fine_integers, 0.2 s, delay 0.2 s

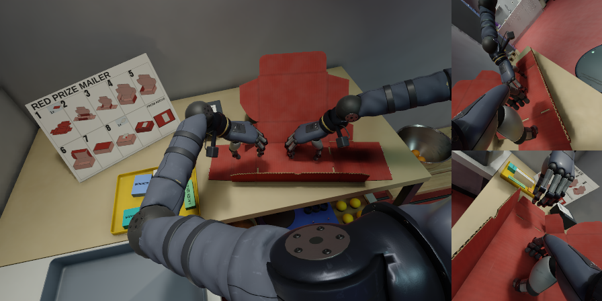R 528 -5 17, 0 0 -100, 46 89 0, 58, tips 18 10 124, 21 85 125, 4 82 125, -13 84 122, -28 86 109. L 538 178 93, 11 -6 -99, 17 98 -4, 50, tips 15 -16 124, 21 -80 125, 4 -81 125, -13 -79 122, -28 -81 110. Base. Camera 7 307 739, 66 -8 -75, -26 -96 -13
52777,-508,1689,7468,30473,-4,5839,1835,1018,12426,2055,8474,12496,410,8239,12466,-1275,8352,12202,-2757,8569,10946,53789,17810,9260,2507,30134,-824,4992,1493,-1569,12422,2090,-7989,12542,378,-8132,12524,-1257,-7935,12174,-2778,-8098,10951,0,0,0

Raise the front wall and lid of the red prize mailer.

52623,-904,773,7353,30517,49,5746,1459,1091,12432,2141,8438,12519,427,8299,12503,-1222,8311,12206,-2730,8524,10944,52389,17187,2088,6095,30895,-830,3409,1603,-2969,12222,2089,-7042,12442,380,-7561,12425,-1258,-7600,12170,-2778,-7798,10951,-1,0,0
